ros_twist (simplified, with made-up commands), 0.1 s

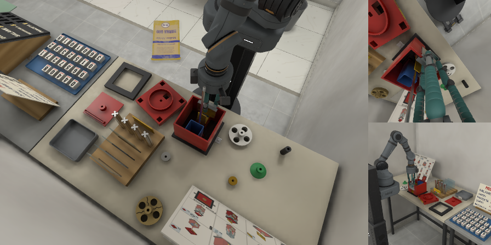R 395 82 114, 0 1 -100, -100 0 0, 36. Base. Camera 755 191 754, -35 -21 -91, -50 86 -1

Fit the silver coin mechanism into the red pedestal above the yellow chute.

twist: {linear: {x: -0.001, y: -0.001, z: -0.005}, angular: {x: -0.01, y: 0.02, z: 0.01}}
gripper: {position: 0.001}
cmd_vel: {linear: {x: 0.000, y: 0.000}, angular: {z: 0.00}}
